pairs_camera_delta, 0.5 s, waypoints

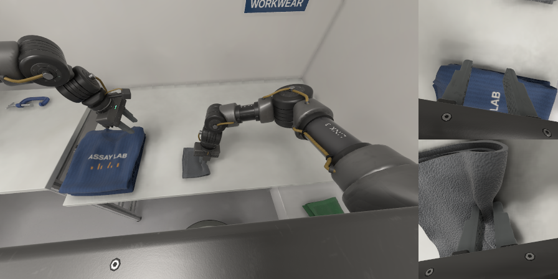R -28 101 751, -18 57 80, 98 8 16, 14. L -298 -55 589, 25 44 86, 0 89 -46, 41. Base. Head -5 55. Camera 1454, 0 -57 -82

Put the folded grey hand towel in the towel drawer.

R: position x=-7 y=-14 z=-21 rotation rx=+0.0 ry=+0.9 rz=-0.6 grip=-9 | L: position x=+0 y=+0 z=+1 rotation rx=-0.1 ry=+0.0 rz=+0.0 | base forward=+0 left=+0 turn_left=+0.0 | head pan=+0.2 tilt=-0.1
